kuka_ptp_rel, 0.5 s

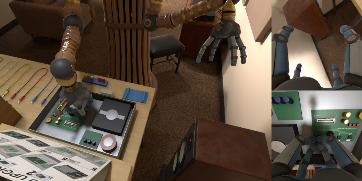R joints 14 24 -26 82 11 -103 163, 701 -195 61, 0 0 -100, -88 -48 0, 10, tips 0 -15 178, 14 -3 179, 3 15 179, -15 2 179. L joints -52 19 107 133 12 -108 36, 502 489 228, 58 -1 -82, 0 -100 0, 195, tips 0 110 179, 110 0 179, 0 -110 179, -110 0 179. Torso joints 505. Base. Camera 1125 77 753, -63 -1 -78, -2 100 0

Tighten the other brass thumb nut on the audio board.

R: PTP_REL {A1 -5.30, A2 -0.49, A3 7.63, A4 -0.27, A5 -3.05, A6 -0.59, A7 8.46}
R: GRIP(7.9)
R: SET_index({index_x 0.3, index_y 1.3, index_z 0.3})
R: SET_middle({middle_x -2.1, middle_y -0.7, middle_z -0.3})
R: SET_ring({ring_x 0.5, ring_y -2.0, ring_z 0.4})
L: PTP_REL {A1 0.17, A2 -0.08, A3 -0.26, A4 0.02, A5 0.01, A6 -0.08, A7 0.14}
SET_torso({t1 -0.8})
